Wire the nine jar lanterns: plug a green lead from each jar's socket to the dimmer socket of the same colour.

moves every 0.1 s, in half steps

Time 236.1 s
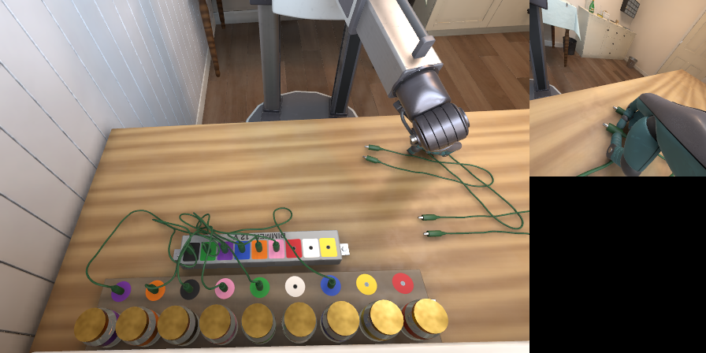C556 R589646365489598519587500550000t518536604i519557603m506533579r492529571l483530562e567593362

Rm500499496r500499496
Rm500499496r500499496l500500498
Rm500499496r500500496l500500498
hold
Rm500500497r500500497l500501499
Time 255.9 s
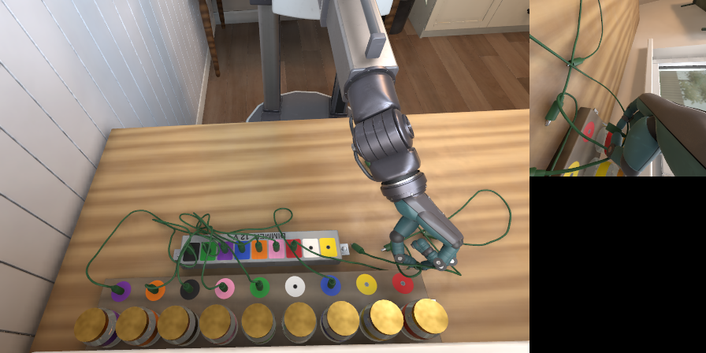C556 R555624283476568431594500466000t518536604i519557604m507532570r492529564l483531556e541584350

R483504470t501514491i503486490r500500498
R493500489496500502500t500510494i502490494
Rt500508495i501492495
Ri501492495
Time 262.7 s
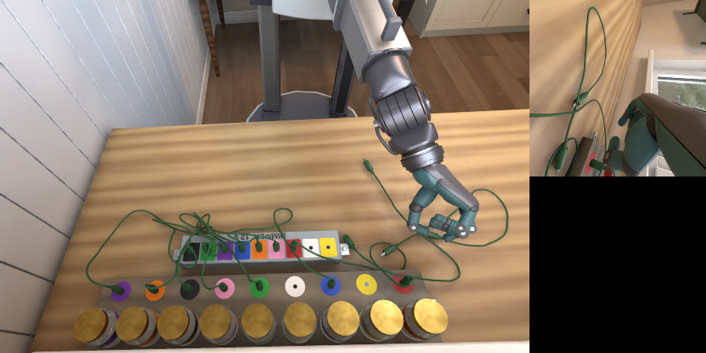C556 R569625298475567430594499465007t518529604i518566605m506536587r491531578l482532570e551586365

R560512532538502485500
R560512532538502485500
R561514530538502485500
R559516529537502484500
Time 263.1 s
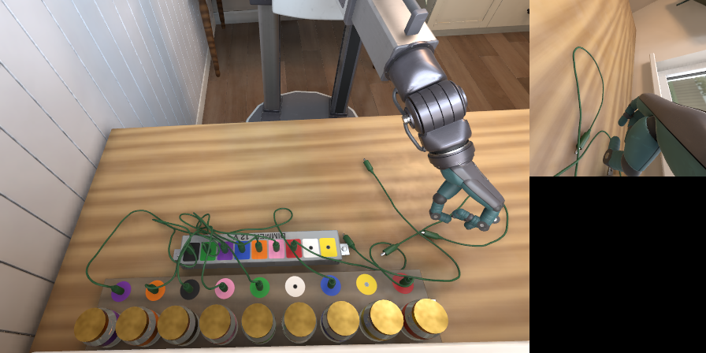C556 R583629306482586452593499464007t518529604i518566605m506536587r491531578l482532570e560582362

R559516529537500484500
R559516529538500485500
R559518529538502485500
R559518529537502487500
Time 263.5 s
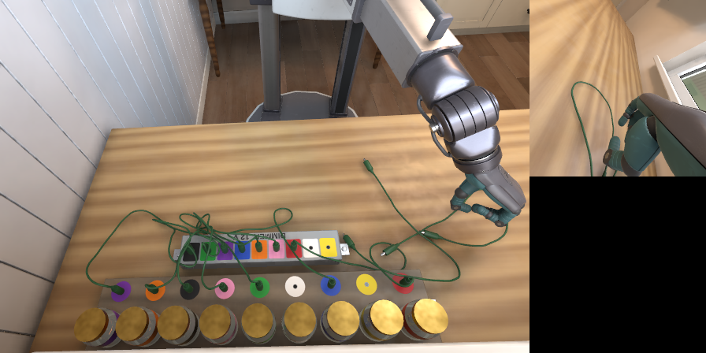C556 R596633313491597477593500462007t518529604i518566605m506536587r491531578l482532570e567581357

R555520528536500485500
R553522526534500487500
R542526522525502489500
R530524514516502493500
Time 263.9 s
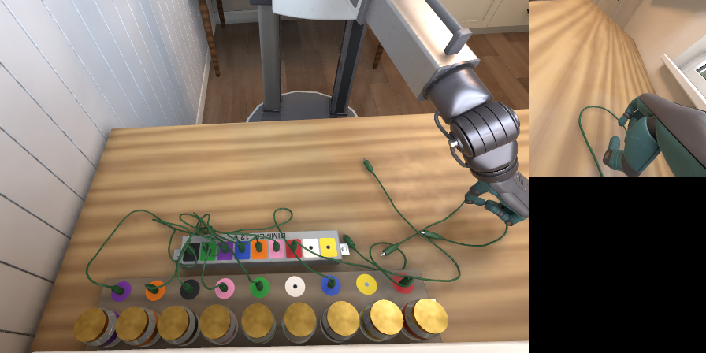C556 R607639319499600497592500461007t518529604i518566605m506536587r491531578l482532570e574584351

R515514507
R504506501
R499502502501500498500
hold
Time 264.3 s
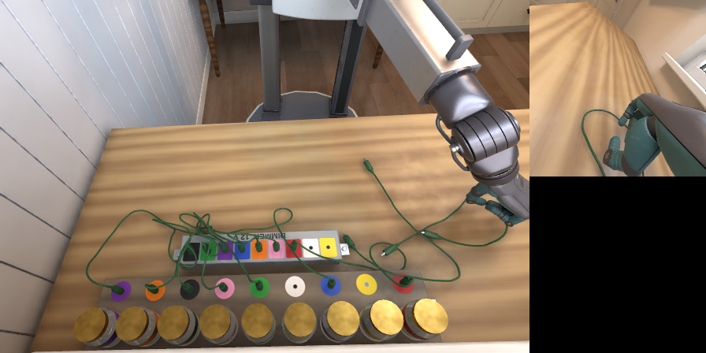C556 R609640320500600500592500461007t518529604i518566605m506536587r491531578l482532570e575586351

hold
hold
R498514499
R498526499
R498528499
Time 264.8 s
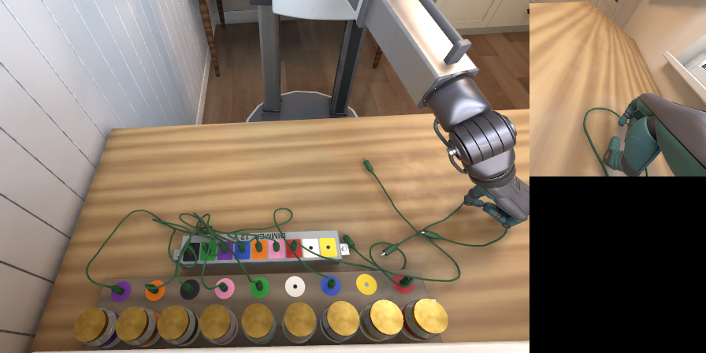C556 R609643320500600500592500461007t518529604i518566605m506536587r491531578l482532570e575589351

R498520499
R498512499
R500506503
R508504515
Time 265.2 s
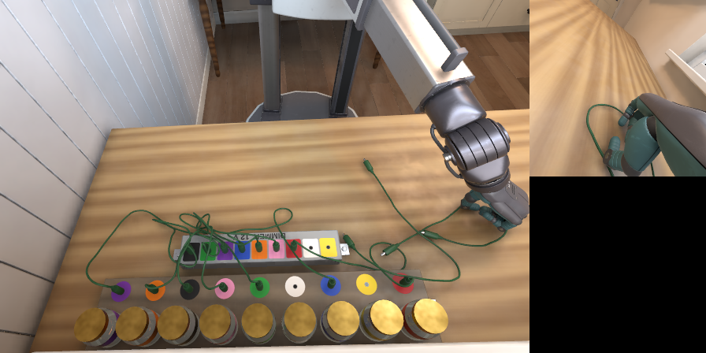C556 R609646320500600500592500461007t518529604i518566605m506536587r491531578l482532570e575591351

R519502527
R527502533
R529502534
R527502536t499500500
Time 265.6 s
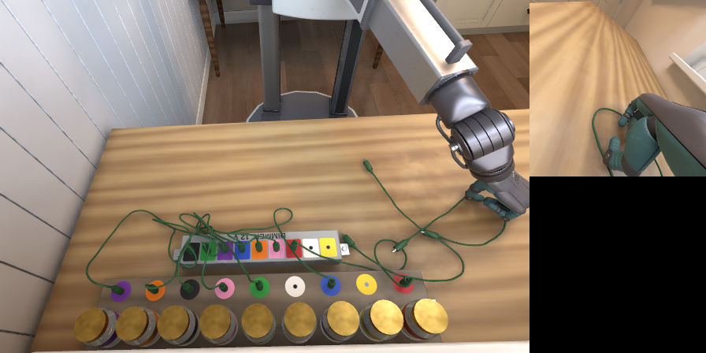C556 R614646326500600500592500461007t518529604i518565605m506536587r491531578l482532570e579591357

R527502536i500502501
R526502535
R526502535t500500499
R527502533
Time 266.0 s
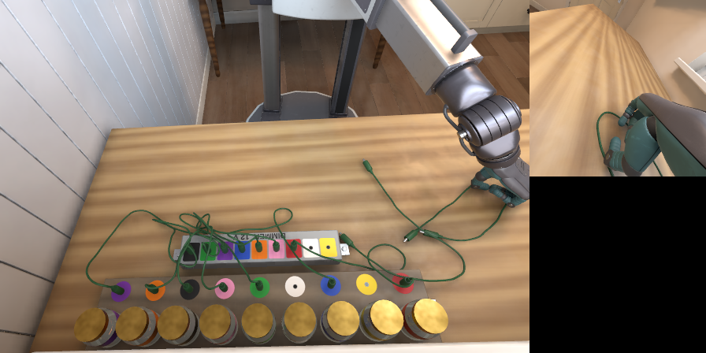C556 R620646333500600500592500461007t517529604i518566605m506536587r491531578l482532570e584591363

R529500534i499502501
R527500536
R526502535
R527502536
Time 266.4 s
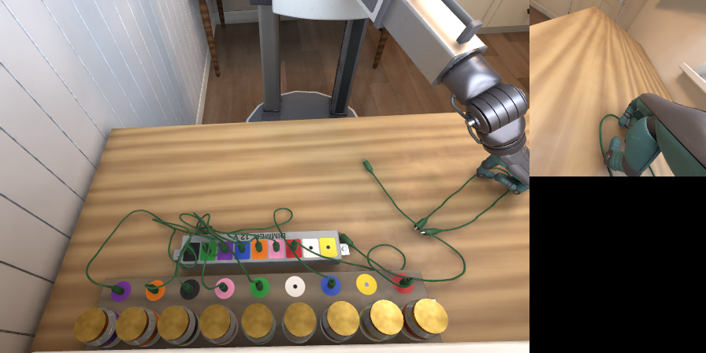C556 R626646340500600500592500461007t517529603i518566605m506536587r491531578l482532570e589591370

R529502537
R528500539t501500501
R528500539
R526502537
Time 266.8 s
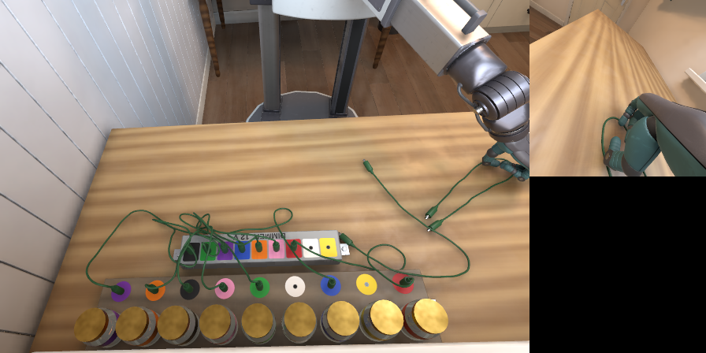C556 R632646348500600500592500461007t517529604i518566605m506536587r491531578l482532570e594591378

R528502539i499501501
R528502539
R528502539
R526502537
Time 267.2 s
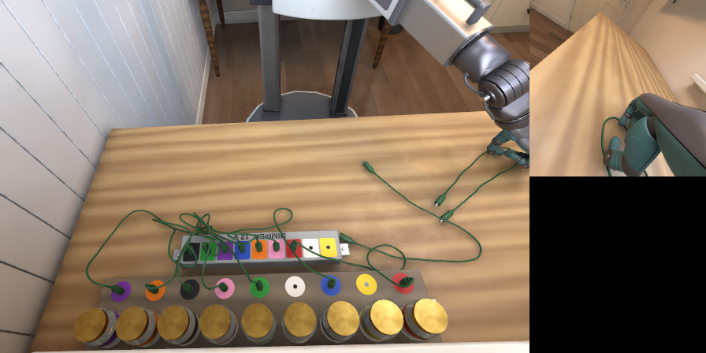C556 R638646356500600500592500461007t518529604i518566605m506536587r491531578l482532570e599591385

R528502539
R526502537
R526500535
hold
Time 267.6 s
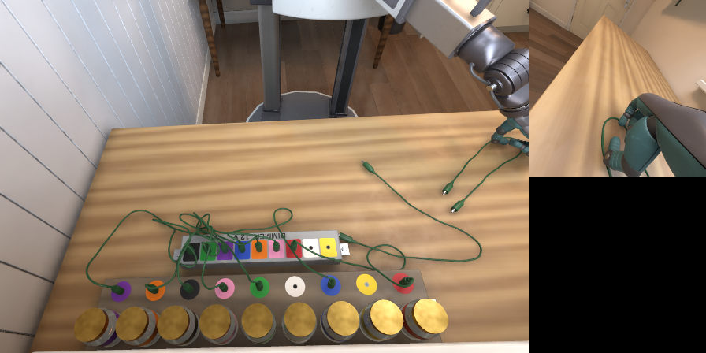C556 R644646364500600500592500461007t518529604i518566605m506536587r491531578l482532570e603591392

R500496503
R494486492i500501501
R492472491
R495454493i500499500
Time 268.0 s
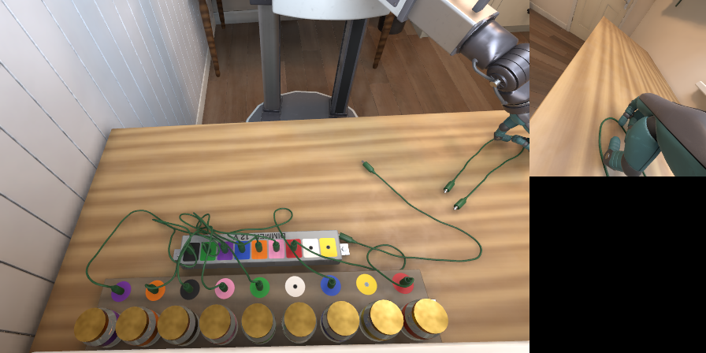C556 R644643364500600500592500461008t518529604i518567606m506536587r491531578l482532570e603588392

R497444497i500499499
R498458499
R498482499
R498496499
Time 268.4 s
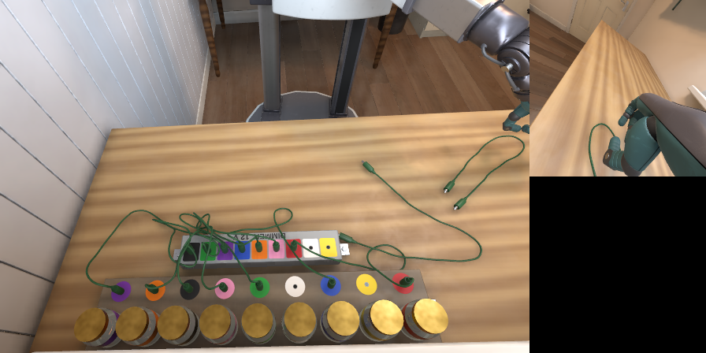C556 R644635364500600500592500461007t518529604i518566605m506536587r491531578l482532570e603582392

hold
hold
hold
R469490490500494500500
R439482483500486500500
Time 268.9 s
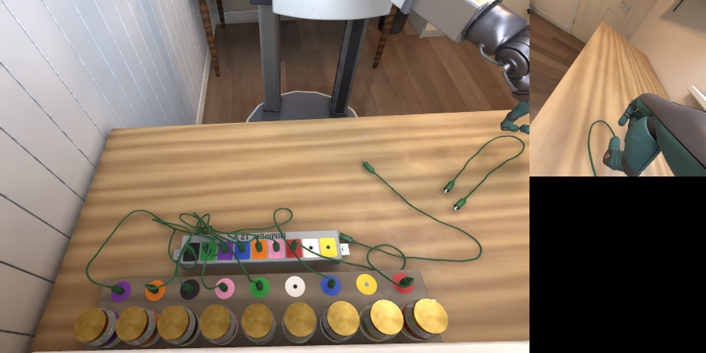C556 R640633363500600500593500464007t518529604i518566605m506536587r491531578l482532570e601581391

R411482475500478500500
R401490472501470498500
R395496470503466500500
R394498468503464500500
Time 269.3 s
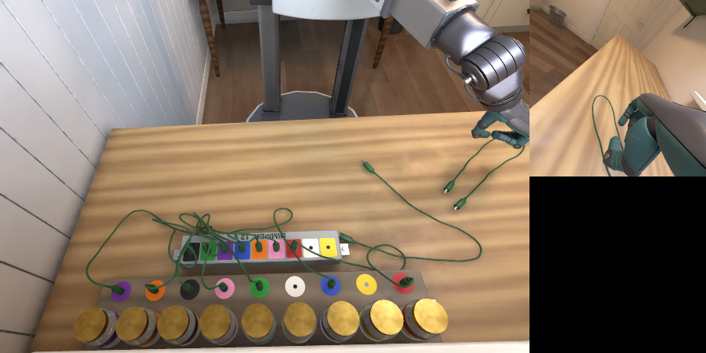C556 R619631358501600501599499485007t518529604i518566605m506536587r491531578l482532570e584579382

R392500470504464501500
R392500470506464502500
R392502470506464502500
R395502470507466501500
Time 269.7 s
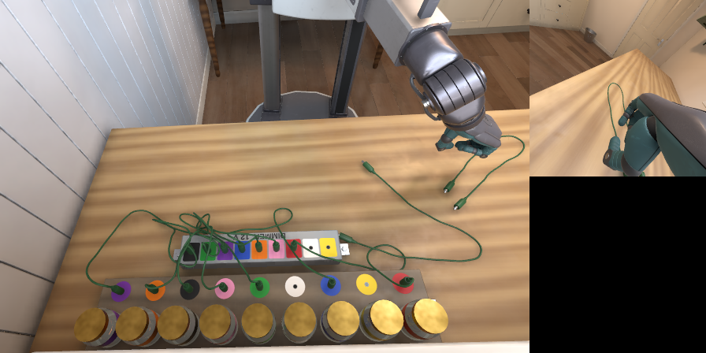C556 R597631352500600504599499511007t518529604i518566605m506536587r491531578l482532570e567579369

R401504472507466501500
R405504473507468504500
R410504474507470504500
R416504476507472504500
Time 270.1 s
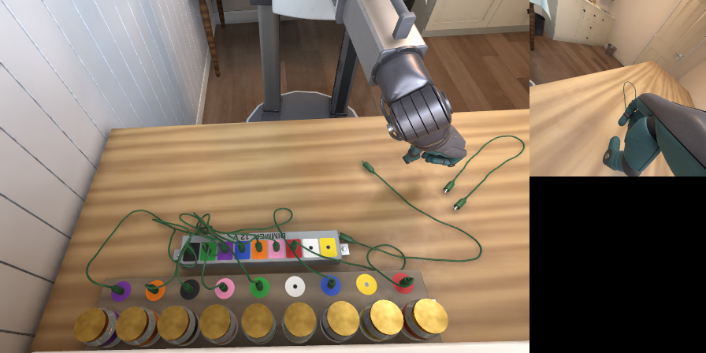C556 R578632347498600508595499532007t518529604i518566605m506536587r491531578l482532570e553580357

R420506477507472504500
R424508478508474506500
R429508479508478506500
R432510482506480505500
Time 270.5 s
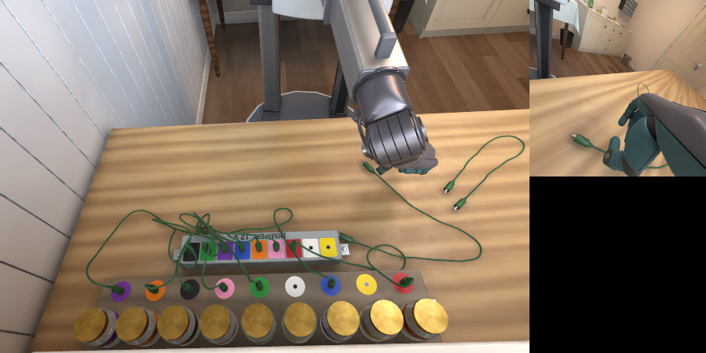C556 R563633343494599512588499548007t518529604i518566605m506536587r491531578l482532570e543582346

R448514485505486504500
R464514490503492503500
R481510495
R491504498
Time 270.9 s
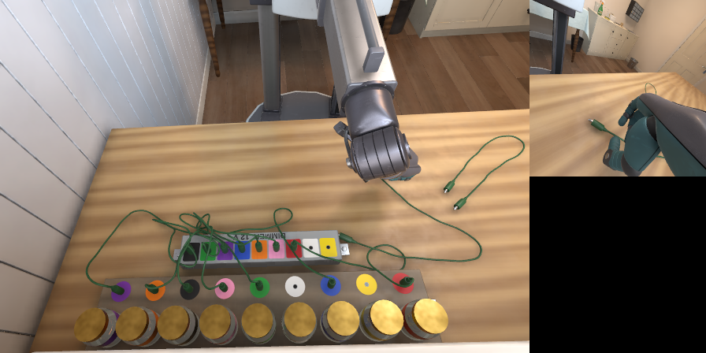C556 R556636342492599513585499553007t518529604i518566605m506536587r491531578l482532570e538584342

hold
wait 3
R498506509502500501500
R497512519505500504500
R495518525506502505500
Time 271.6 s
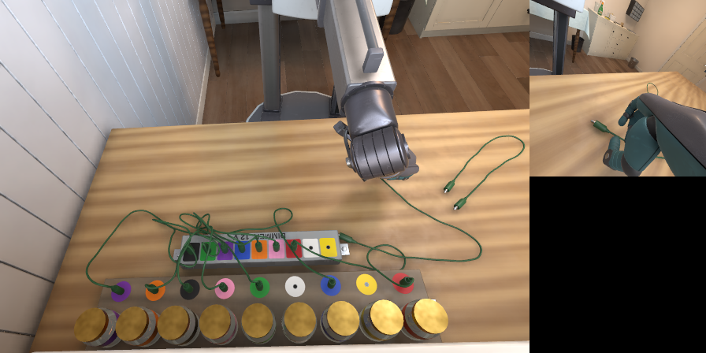C556 R556637344491598515585500553007t518529604i518566605m506536587r491531578l482532570e539585343

R495524525506502505500
R496528520506502502500
R497526516504500501500
R498524509502500501500
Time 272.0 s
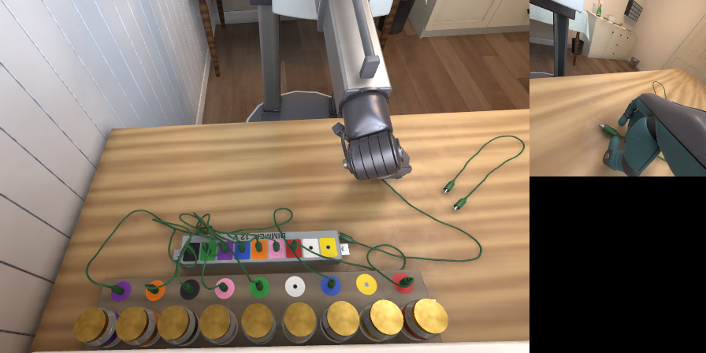C556 R555642348489598519585500552007t518529604i518566605m506536587r491531578l482532570e539590346

R498520506
R499516504
R499512502
hold
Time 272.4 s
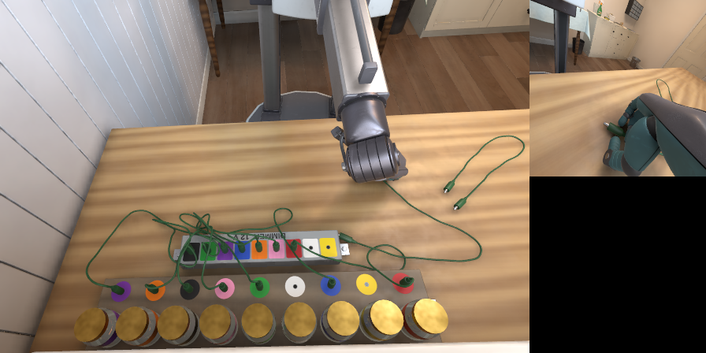C556 R555646349488598519585500552007t518529604i518566605m506536587r491531578l482532570e539593347

hold
Rt499501500i500499500
Rt500505500i501496500
hold
Rt500504500i501496500
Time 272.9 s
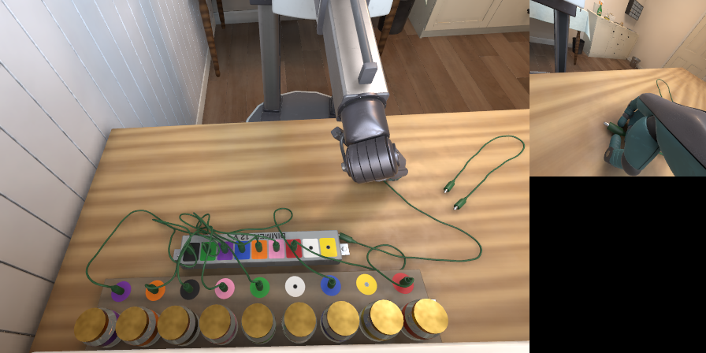C556 R555646349488598519585500552002t518533604i519563605m506536587r491531578l482532570e539593347

R498502499i500495499
hold
Rt499502500i500495499
Rt500500499i501498499
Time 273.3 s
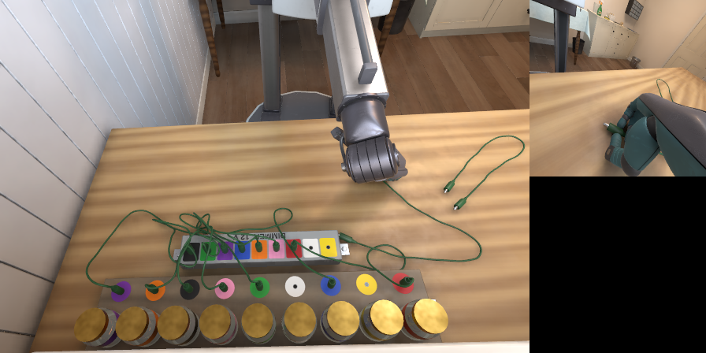C556 R555646349488598519585500552000t518534604i519559604m506536587r491531578l482532570e539594347

Rt500506497i501493496m500499497r500499496l500500498
Rt501512493i502488492m500498496l501499496
Rt502514492i503487491m500498496r500499496
Rt501510495i501489494m500498496r500499496l502500496
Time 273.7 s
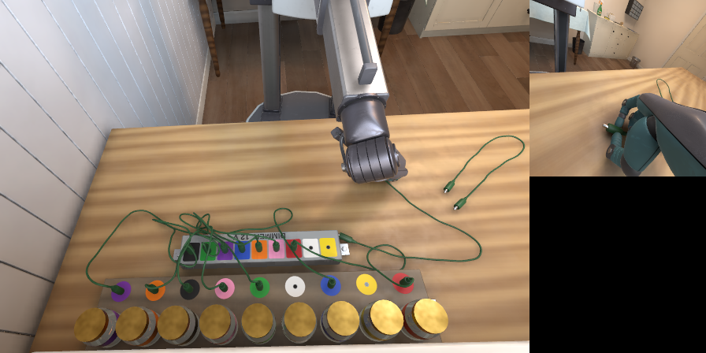C556 R555646349488598519585500552000t518536603i522557602m506535583r492530575l483531566e539594347

Rt501510495i497492496m500498496r500499496l502500496
Rt501507497i500494498m501499496r500499496
Rt501508495i502492496m501499496r500499496l501499496
Rt501509494i502490494m500499496r500499496l500499496
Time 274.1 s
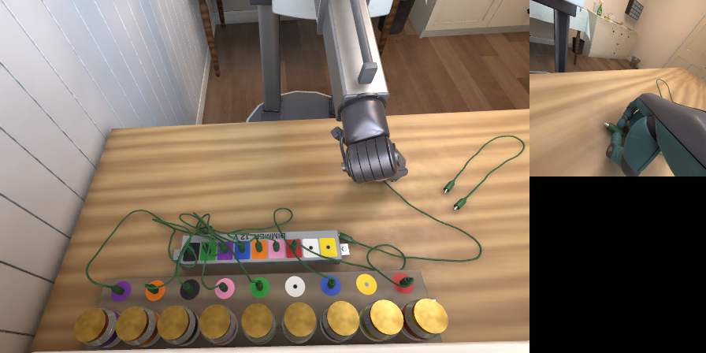C556 R555646349488598519585500552000t518536604i520558604m507533578r492529571l484531561e539593347

Rt501511493i502489493m500499496r500499496
Rt501512492i502487492m500499496r500499496l500500497
Rt501514491i503486491m500499496r500499496
Rt501515490i502486490m500500496r500500496
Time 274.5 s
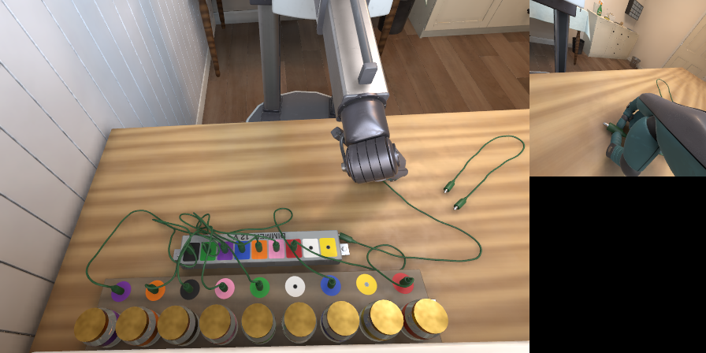C556 R555646349488598519585500552000t518536604i519557603m507532573r492528567l483531557e539593347

hold
R497498497i503486491m500501498
R490478487497504500500
R482460477493510502500t501513491i502488492m500500498r500500497
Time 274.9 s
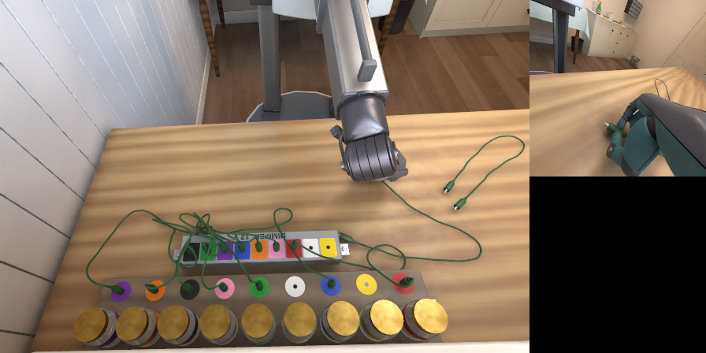C556 R554643347488598517586501550000t518537604i519557603m507533571r492528566l483531557e538592346

R476458472486518504500t501508495i502492496l500500499
R473466470481526505500t501506496i501494497
R472474468479528506500r500501498
R473480470476530506500t501507495i499492496l501500501
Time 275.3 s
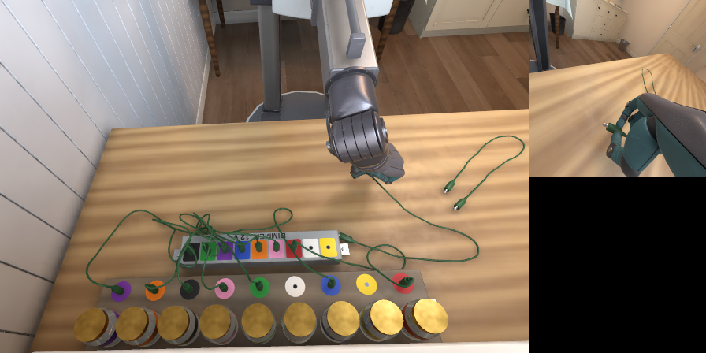C556 R549636341486599507594511533000t518537604i520558604m507532569r492528564l483531555e532583349

R473482470475530508500t501506495i500493496
R473484470476530506500t501508494i501491495
R474484468476528506500t501509494i502490494
R473484467476530506500t500508495i501491495l500500501
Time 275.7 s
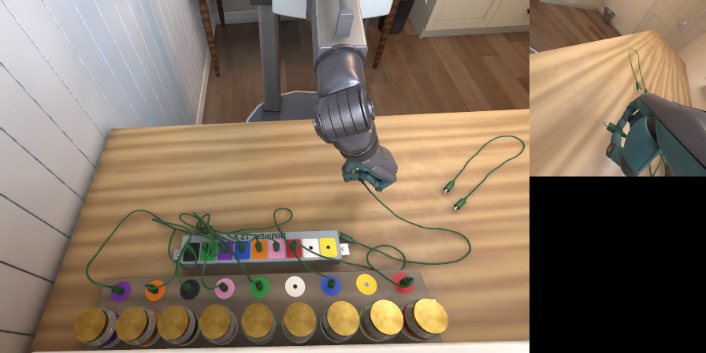C556 R543633334481598493598519509000t519537604i519558604m507532569r492529564l483531556e528577355

R473486470476530506500t501509494i502490494
R473486470475528508500t501511493i503489493
R474488468475528508500t501512492i503487492
R474488468476530506500t501514490i502486490
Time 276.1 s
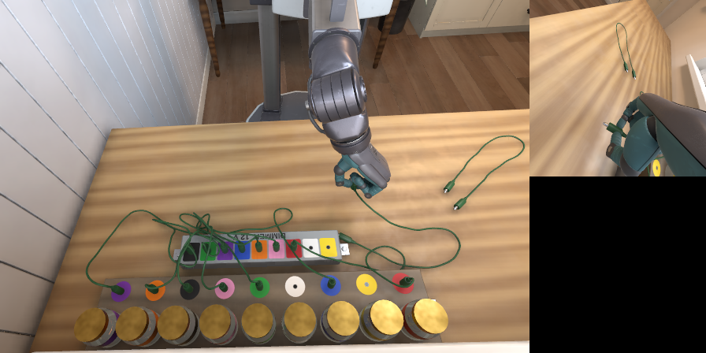C556 R537630327474595482596524485000t519537604i519558604m507532569r492529564l483531556e526574361

R472488468476530506500t502515490i503485490
R472488468475528508500i503486490
R473488467475528508500
R474490468476530506500
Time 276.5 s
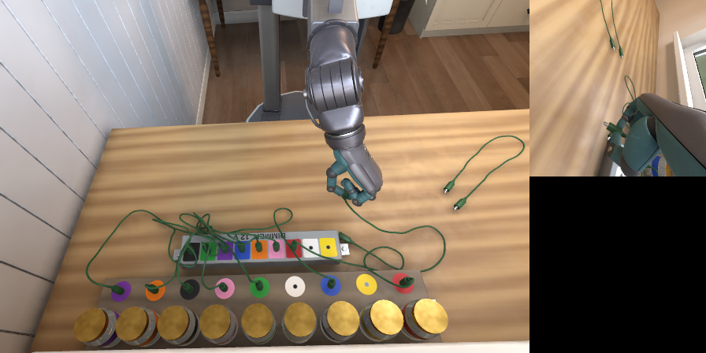C556 R531627320464589473589523461000t519537604i519557603m507532569r492529564l483531556e526573365

R474490468476530506500
R474490468475530508500
R474490468475530508500
R474492468475530508500
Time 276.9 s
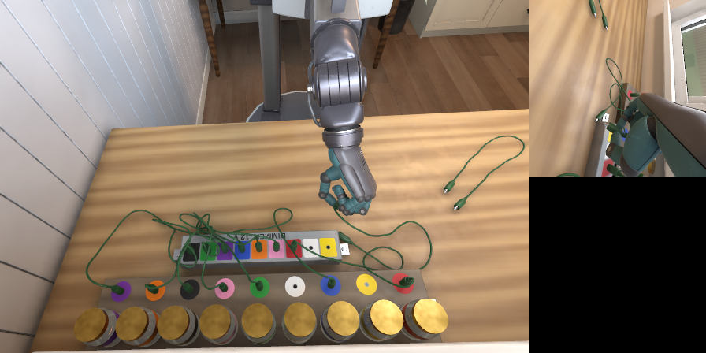C556 R526625313453582467576519438000t519537604i520557603m507532569r492529564l483531556e527574368

R473492467477530509500
R474492468478528508500
R474494468476528506500
R473494470475530508500
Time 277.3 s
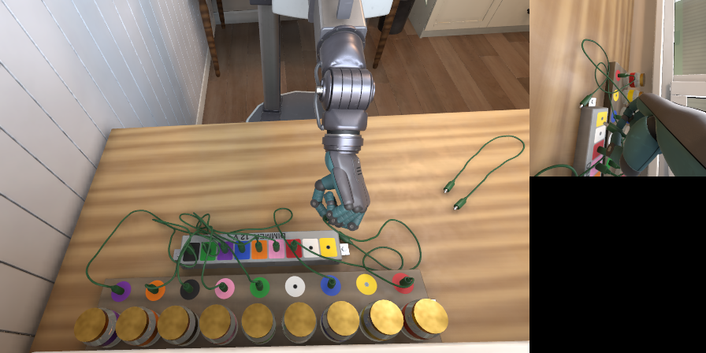C556 R520623306442574465561510421000t519537604i520557603m507532569r492529564l483531556e530577368

R474494468477530509500
R476496467478526508500
R476502470483520504500
R479504475489514504500t501516490i503484489
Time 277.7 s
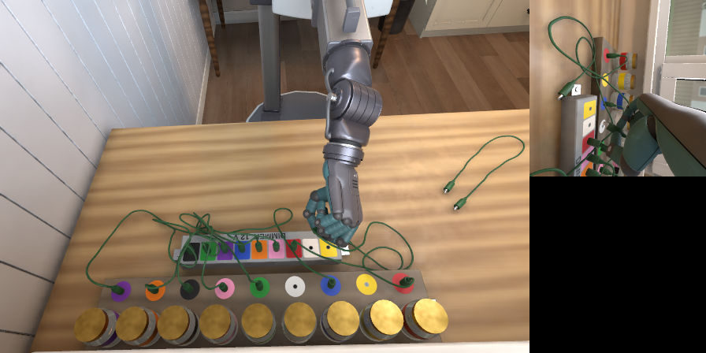C556 R514622300434567467546501411000t519537604i520557603m507532569r492529564l483531556e533582365

R487504484493508502500t500514492i502486491
R495502493496504502500t500509494i502490494
Rt500507496i501492496
hold
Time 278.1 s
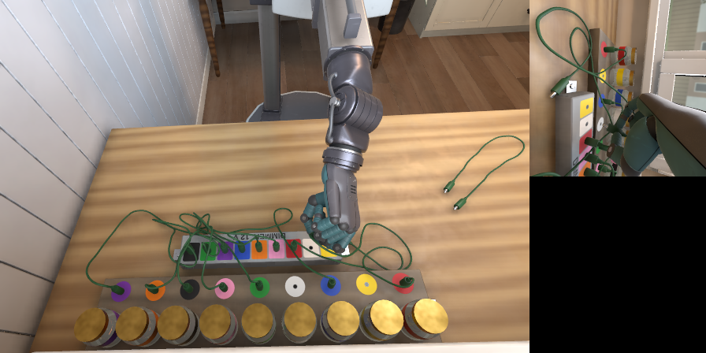C556 R513622299432565467543499410000t518536605i520557604m507532569r492529564l483531556e534583364

R497502500
hold
hold
hold
R496514499495500512500t501510494i502490494
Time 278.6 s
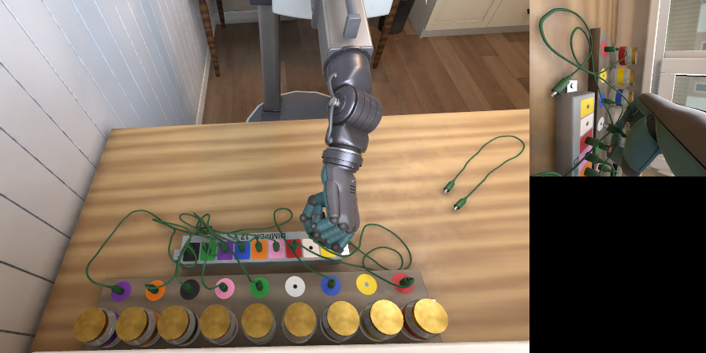C556 R513622299432565467543499410000t518536605i519557604m507532569r492529564l483531556e534583364

R494526498491500524500
R495530496488500527500t501511493i502489493m500500501
R495526496488500524500t501510494
R497522497492500516500
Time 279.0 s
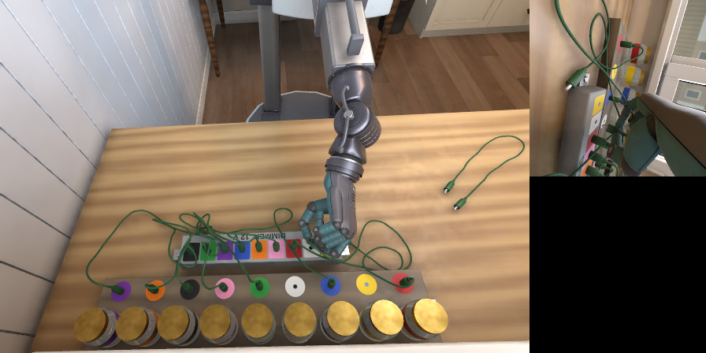C556 R512627298422550463543500410000t517536605i523557604m507532570r492529564l483531556e537593365

R497520497495500512500
R498516499
R498512499
R502508501
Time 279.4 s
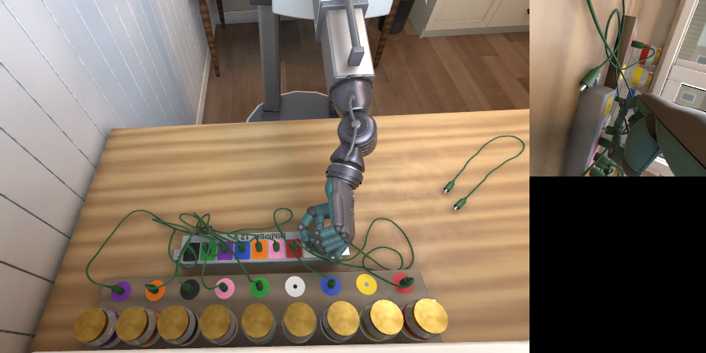C556 R512630298419545462543500410000t516536605i524556603m507532570r492529564l483531556e538598365

R505506504
R508506506t504513492i498489493
R508506506t504515490i498488492
R503506503t505517489i500486490
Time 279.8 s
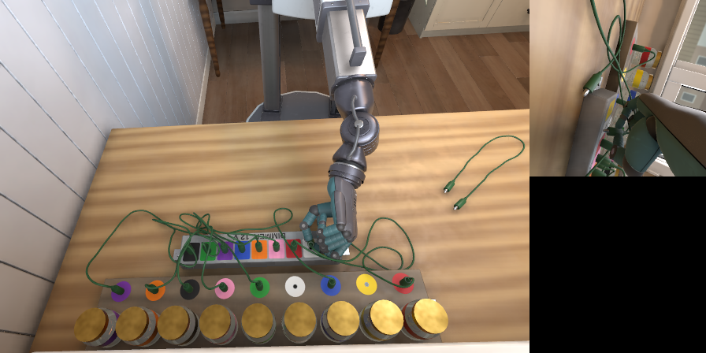C556 R513631299419545462543501410000t513537605i520557604m507532570r492529564l483531556e540599367

R498508499t506518487i503483487
Rt507520485i504481485
Rt508521484i505481484
hold
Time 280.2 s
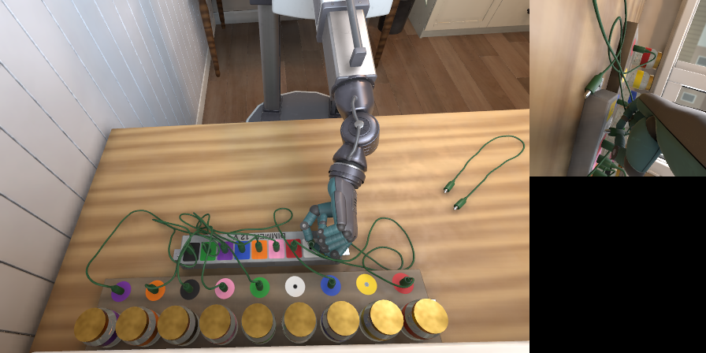C556 R513632299420545462543501410000t512537604i519556604m507532570r492529564l483531556e540599366

hold
hold
hold
hold
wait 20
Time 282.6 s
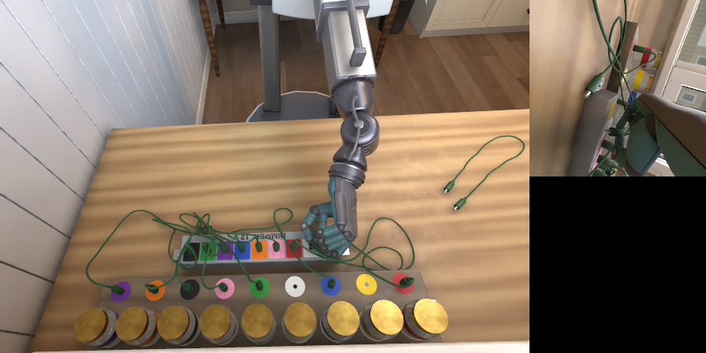C556 R513632299420545462543501410000t511537604i519556604m507532570r492529564l483531556e540599366

hold
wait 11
R498502499
R497496497
R497488497
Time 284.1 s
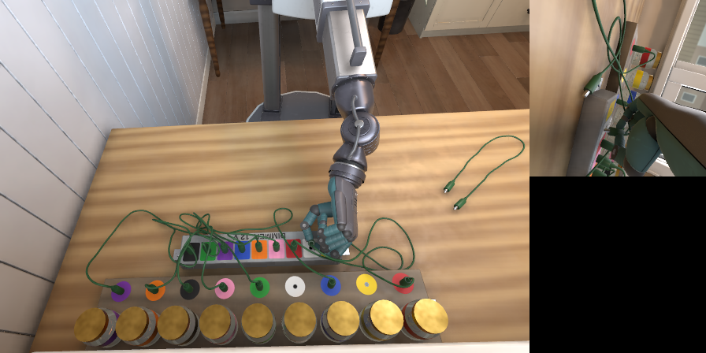C556 R513631299420545462543501410000t513537605i519556604m507532570r492529564l483531556e540599366

R497482497
R498478499500500497500t506517488i504484488m500500499
R497476500504500493500t505513492i503488492r499500498l500500499
R496476499506500487500t504510493i502490493l501500500
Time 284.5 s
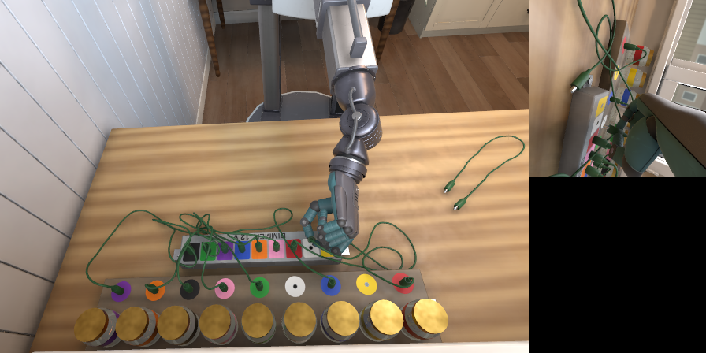C556 R513627299421549462543501410000t515537605i519557604m507532569r492529563l483531556e539594366

R496478499509500479500
R497478497512500476500r500500499
R496482499511500478500
R496488499507500482500
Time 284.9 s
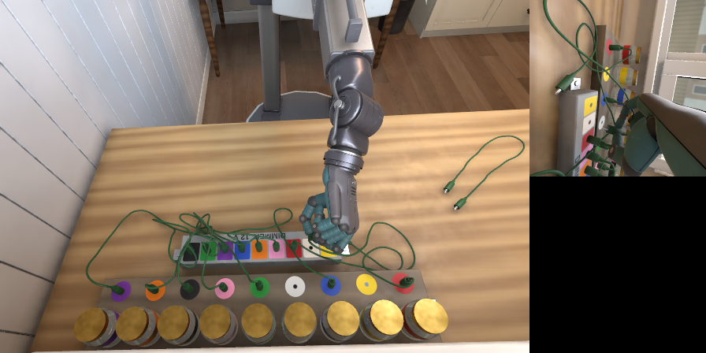C556 R513623299430563466543500410000t516537605i522556603m507532569r492529563l483531555e535586365

R497492497505500488500
hold
hold
hold
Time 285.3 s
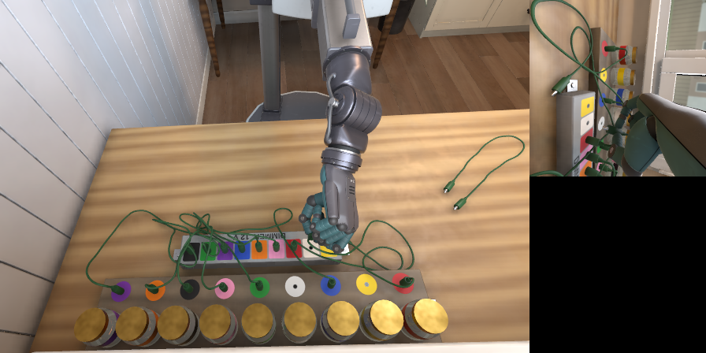C556 R513622299432566467543500410000t516537605i522556603m507532569r492529563l483531555e533583364

hold
hold
R506496521502500494500
R514492540507500488500
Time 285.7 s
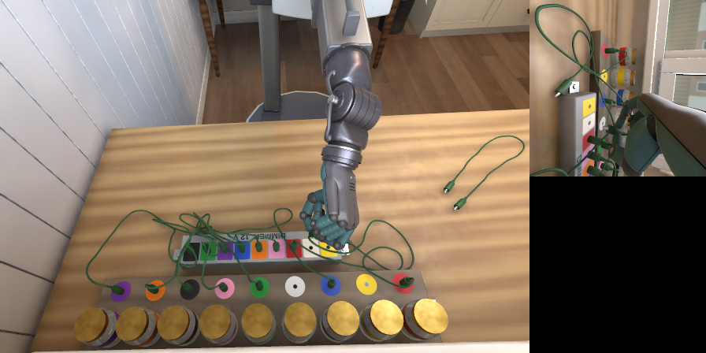C556 R514622302434568468543500410000t516537605i522556603m507532569r492529563l483531555e533583365

R517498551511500478500
R516512550514500470500t503512492i499489493m500500501l500500502
R517520548516500469500t503514491i500488492
R516522547517500467500t503516489i500486490
